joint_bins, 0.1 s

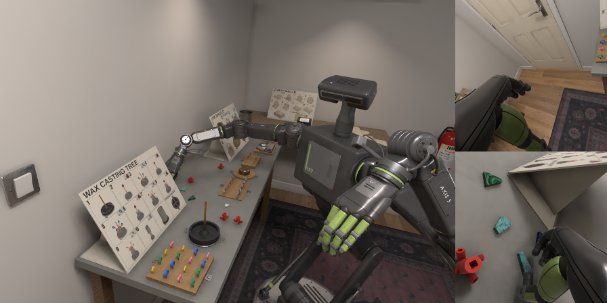R joints 67 67 -78 56 122 -51 -81, 544 -522 14, 19 -16 -97, 65 76 1, 18, tips 17 24 106, 17 70 108, 6 43 74, -10 40 66, -22 39 59. L joints 83 68 -31 104 78 -109 26, 427 389 360, 1 0 -100, -100 -1 -1, 96, tips 15 12 123, 21 -106 124, 4 -106 125, -13 -107 122, -28 -104 102. Torso joints 419. Base. Camera 875 681 736, -43 -81 -40, -89 44 7

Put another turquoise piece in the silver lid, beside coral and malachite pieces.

127 128 128 127 128 129 128 46 128 128 128 128 128 128 128 128 128 128 128 128 128 128 128 128 128 128 128 128 128 128 255 128 128 128 128 128 128 128 128 128 128 128 128 128 128 128 128 128 128 128
